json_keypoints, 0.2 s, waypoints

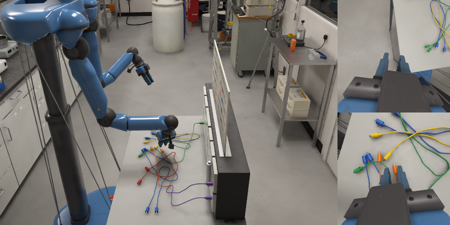R 446 -136 63, -18 46 -87, 93 37 0, 20. L 408 353 222, 45 -21 -87, -42 -91 0, 28. Base. Camera 366 -1627 1094, 7 87 -49, 100 -9 -3
{"right": {"points": [467.5, -192.0, 166.6, 427.0, -143.7, 62.5, 464.4, -129.1, 62.5]}, "left": {"points": [353.4, 377.8, 326.0, 397.8, 331.0, 222.1, 417.8, 374.1, 222.0]}, "base": [0.0, 0.0, 0.000]}

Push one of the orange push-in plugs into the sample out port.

{"right": {"points": [467.2, -191.9, 154.9, 427.0, -143.2, 50.9, 465.1, -128.8, 50.9]}, "left": {"points": [353.4, 377.9, 325.9, 397.8, 331.1, 222.0, 417.8, 374.2, 222.0]}, "base": [0.2, -0.1, 0.000]}
